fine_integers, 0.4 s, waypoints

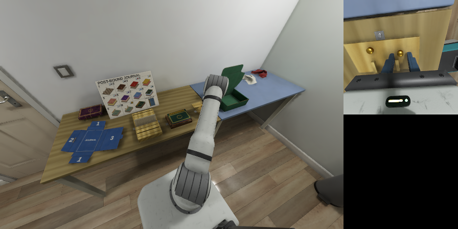R 517 -491 36, 0 0 -100, -100 9 0, 32. Base. Camera -5 114 758, 61 -31 -72, -45 -89 0
51723,-49135,3613,-21152,23205,60,3209,0,0,0

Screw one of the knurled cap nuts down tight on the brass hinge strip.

51791,-49306,1981,-21133,23201,5,3209,5,-1,0
